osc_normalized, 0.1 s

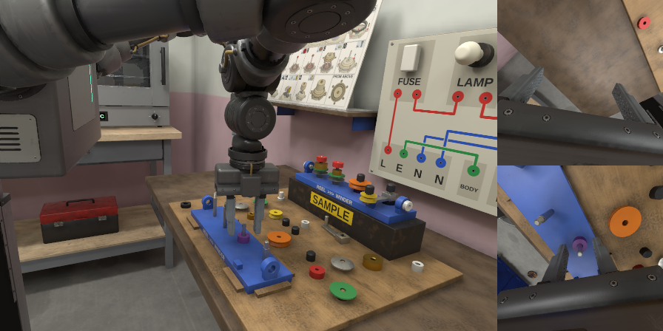R 426 -191 56, 0 0 -100, 100 -9 0, 39. L 546 261 175, 0 0 -100, -64 -77 0, 110. Camera 271 -692 316, 29 92 -26, 96 -29 5

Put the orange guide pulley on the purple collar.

[0.051, 0.005, 0.092, 0.000, 0.000, 0.000, -0.06, 0.000, 0.000, 0.000, 0.000, 0.000, 0.000, -1.00]
